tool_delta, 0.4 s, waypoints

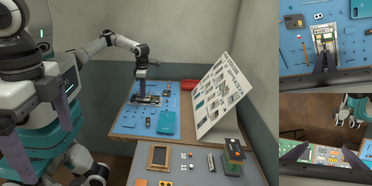R -192 283 282, 0 100 0, 14 0 99, 128. L 4 533 921, 0 100 0, -18 0 -98, 10. Base. Camera 568, -2 49 87, 100 3 0

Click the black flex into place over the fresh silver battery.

R500500500 L500500502500500500505 B500500500
